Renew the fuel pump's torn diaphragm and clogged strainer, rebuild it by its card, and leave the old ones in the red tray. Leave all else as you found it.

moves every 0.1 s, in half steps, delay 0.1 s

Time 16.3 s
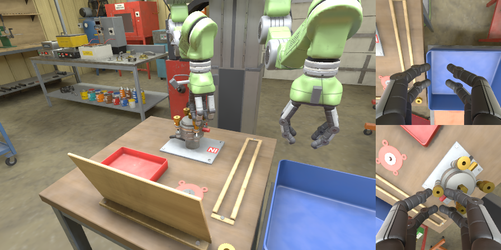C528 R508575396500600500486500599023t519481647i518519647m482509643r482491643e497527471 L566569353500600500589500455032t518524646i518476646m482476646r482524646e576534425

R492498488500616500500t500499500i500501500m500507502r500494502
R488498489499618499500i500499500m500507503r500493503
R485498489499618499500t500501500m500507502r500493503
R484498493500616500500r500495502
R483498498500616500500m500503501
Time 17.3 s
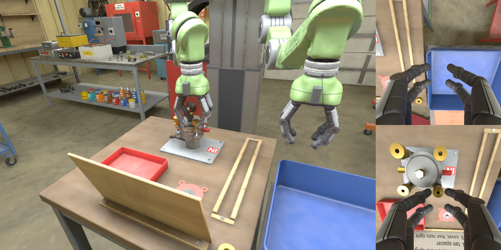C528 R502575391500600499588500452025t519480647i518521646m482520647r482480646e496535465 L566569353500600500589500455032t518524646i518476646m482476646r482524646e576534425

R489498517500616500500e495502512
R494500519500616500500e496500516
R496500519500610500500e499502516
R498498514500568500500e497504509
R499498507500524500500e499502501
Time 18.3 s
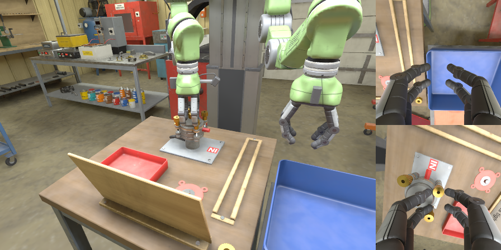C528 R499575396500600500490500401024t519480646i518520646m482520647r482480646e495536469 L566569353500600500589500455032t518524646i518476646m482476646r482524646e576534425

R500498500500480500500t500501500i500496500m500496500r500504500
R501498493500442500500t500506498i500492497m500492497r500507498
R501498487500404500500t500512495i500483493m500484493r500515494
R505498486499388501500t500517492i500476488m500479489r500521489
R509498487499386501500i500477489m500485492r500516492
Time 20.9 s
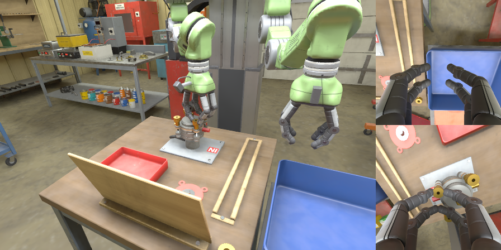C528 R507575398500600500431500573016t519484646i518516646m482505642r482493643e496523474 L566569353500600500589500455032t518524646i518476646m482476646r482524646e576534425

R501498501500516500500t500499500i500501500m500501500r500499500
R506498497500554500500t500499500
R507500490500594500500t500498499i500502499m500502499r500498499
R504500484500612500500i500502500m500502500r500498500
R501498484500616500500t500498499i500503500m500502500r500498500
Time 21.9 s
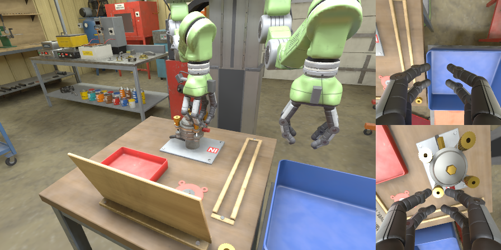C528 R507575392500600500575500566024t519480646i518520646m482514644r482485644e497530467 L566569353500600500589500455032t518524646i518476646m482476646r482524646e576534425

R483500498500618500500m500505501r500496501
R482500502500616500500t500499500m500503501r500498501
R480498504500616500500
R482498508500616500500e493506502
R483498512500618500500r500499500e495500509
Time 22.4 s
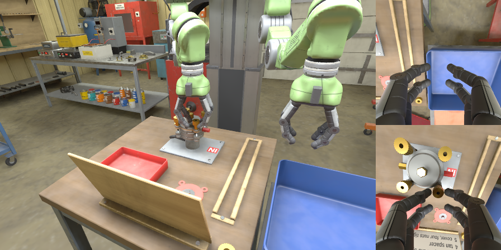C528 R502575391500600500588500452025t519479647i518520646m482520646r482480647e496536465 L566569353500600500589500455032t518524646i518476646m482476646r482524646e576534425

R488500516500618500500e495500512
R491500519500616500500e495502514
R492498520499616499500
R496498519499608499500
R499500513500568500500
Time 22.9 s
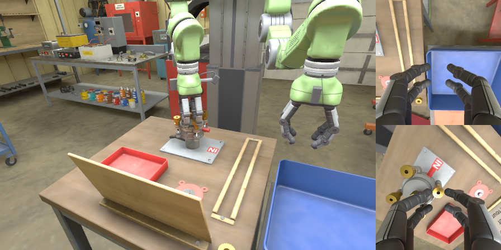C528 R499575395500600499509499400025t519479647i518520646m482520646r482479647e495537468 L566569353500600500589500455032t518524646i518476646m482476646r482524646e576534425

Re500480503
Re499476501
hold
Rt500503500i500498500m500498500r500503500
R499498501500496500500t500505500i500496500m500496500r500505500
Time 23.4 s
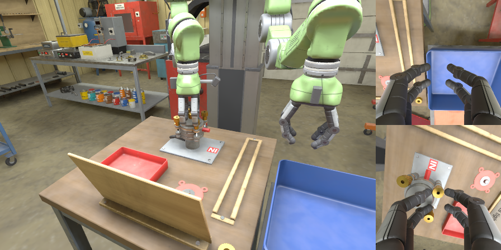C528 R499575396500600500489500401025t519479647i518520646m482520646r482479647e495538469 L566569353500600500589500455032t518524646i518476646m482476646r482524646e576534425

R499498501500492500500m500496500
R499498501500490500500t500504500i500496500m500496500r500504500
R500498500500480500500t500506497i500492497m500493497r500508497
R501498493500444500500t500512495i500483493m500484493r500516493
R502500489500406500500t499516492i500476488m500479489r500521489
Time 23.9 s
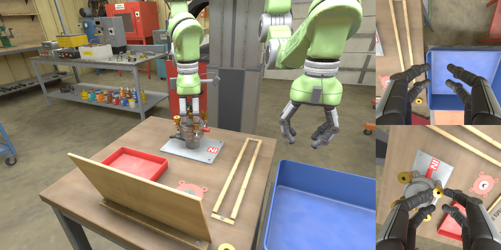C528 R499575395500600500512500401017t519484646i518517646m482510644r482491644e495536468 L566569353500600500589500455032t518524646i518476646m482476646r482524646e576534425

R505498486500388500500i500477489m500484492r500515492
R509498487500384500500t500517493i500476489m500487494r500513494
R512496490499384499500i500476490
R515496492499384499500
R517498497500386500500
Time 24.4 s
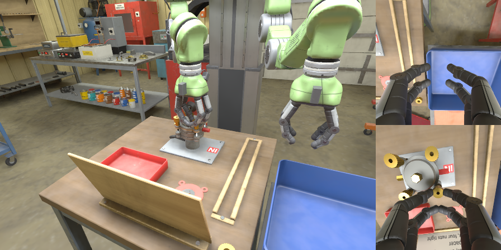C528 R502575391500600500593500464016t519484646i518516646m482506642r482495642e496531466 L566569353500600500589500455032t518524646i518476646m482476646r482524646e576534425

R518498501500386500500
R517498505500384500500
R517498508499384499500
R515498511499384499500
R513498515500386500500i500478490m500489495r500512495
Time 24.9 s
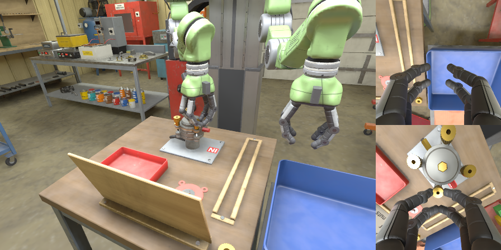C528 R507575392500600500575500566015t519484646i518516646m482506642r482495642e497527467 L566569353500600500589500455032t518524646i518476646m482476646r482524646e576534425

R511498518499384501500
R506498520500384500500t499516493i500479490r500511494
R504498520500384500500t499515494i500480491m500490496r500509495
R499498521500386500500t500514494i500481492m500491496r500508496
R495498520500386500500m500492496e496500516
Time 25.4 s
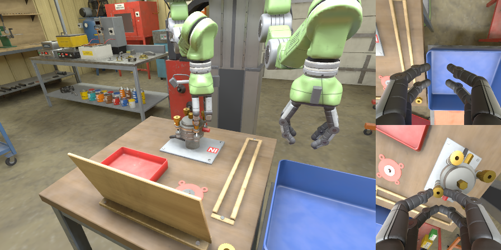C528 R508575396500600500487500599016t518484646i518516646m482506643r482495643e497524471 L566569353500600500589500455032t518524646i518476646m482476646r482524646e576534425

R492500517500394500500i500482492r500507496e496506513
R495500512500432500500t500513495
R497498506500476500500m500492497
hold
Rt499514494i500481492m500491496r500509496
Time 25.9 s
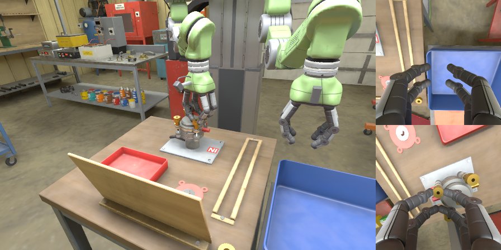C528 R507575398500600500431500573016t519484646i518516646m482506643r482494643e496523474 L566569353500600500589500455032t518524646i518476646m482476646r482524646e576534425

Rt499511496i500485494m500493497r500507497
R500500503500504500500t500504499i500495498m500498499r500502499
R501500501500514500500t501499500i500501500m500501500r500499500
R504498496500554500500t501499500i500501500m500502500r500499500
R507498490500596500500t500498500i500502500m500502500r500498500
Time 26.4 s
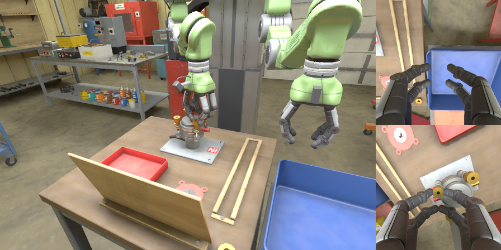C528 R508575398500600500439500579019t519483647i518518646m482507643r482493643e497524474 L566569353500600500589500455032t518524646i518476646m482476646r482524646e576534425

R505500486500614500500t500498500i500502500m500502500r500498500
R501500484500616500500t500498500i500503500m500503500r500497500
R495498485500616500500t500498499i500502500
R492498485500618500500t500499500i500501500m500507502r500493502
R490498488499618499500m500508503r500492503
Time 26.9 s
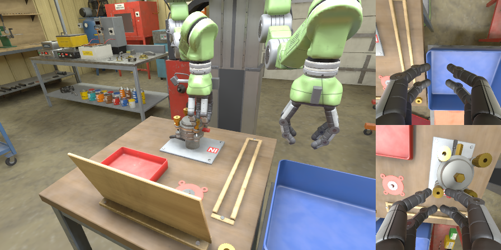C528 R508575393500600500550500587025t519479646i518521646m482511643r482489643e497529467 L566569353500600500589500455032t518524646i518476646m482476646r482524646e576534425

R487498491500616500500t499500500m500508503r500492503
R484498493500616500500
R481498496500618500500m500503501r500497501
R482500502500616500500r500498500
R482500505500616500500
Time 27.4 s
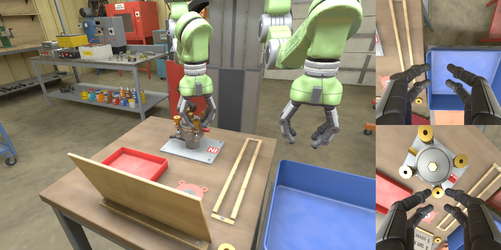C528 R504575390500600500600500505025t518479646i518521646m482519646r482481646e496533465 L566569353500600500589500455032t518524646i518476646m482476646r482524646e576534425

R482498508500616500500m500501500r500499500e494508503
R483498512500616500500e495498509 Le499502499
R488500516500616500500
R489498517500616500500
R492498520500618500500
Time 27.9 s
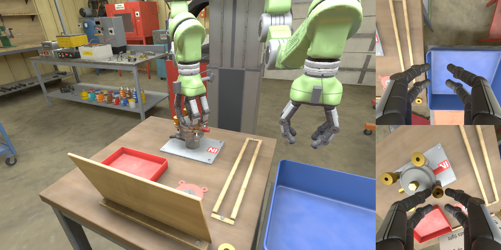C528 R500575393500600500540500408025t518479646i518521646m482520647r482480646e495537466 L566569353500600500589500455032t518524646i518476646m482476646r482524646e576534425

R496500519500610500500
R499500513500568500500
R500498506500522500500
hold
hold
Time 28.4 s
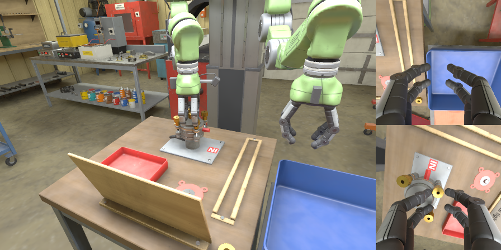C528 R499575396500600500488500401025t518479646i518521646m482520647r482480646e495540468 L566569353500600500589500455032t518524646i518476646m482476646r482524646e576534425

R499498501500496500500t500505500i500495500m500495500r500504500
R499498501500492500500
R499498501500488500500t500505500i500495500m500495500r500504500
R500500500500480500500t500503499i500496499m500496499r500504499e500488500 Le500502497
R500500494500444500500t500509496i500487494m500488495r500512495
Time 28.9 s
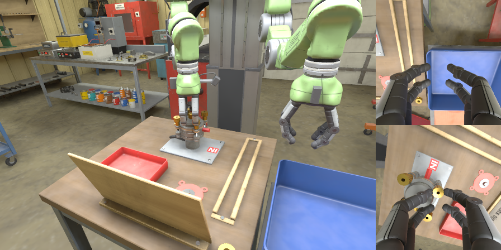C528 R499575395500600500496500400019t518483647i518518647m482515647r482484646e495540467 L566569353500600500589500455032t518524646i518476646m482476646r482524646e576534425

R502500489500406500500t500515493i500478490m500480490r500520491
R507500487500388500500t500516493i500476489m500481491r500519491
R509498487499386499500t500517493i500475489m500486494r500514494
R512498490499384499500m500487494
R514498494500384500500
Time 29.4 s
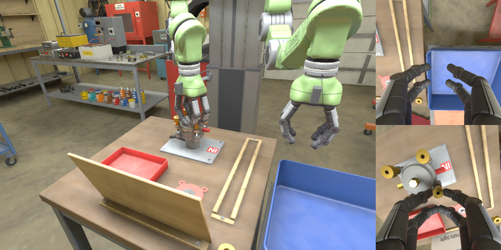C528 R501575392500600500577500436015t518484646i518516646m482505642r482494642e495535466 L566569353500600500589500455032t518524646i518476646m482476646r482524646e576534425

R517498497500386500500i500476489
R518498501499386499500
R517498505499384499500i500477490m500488494r500512494
R517498508499384501500
R516498512499384501500t500516493i500478490m500489494r500511494
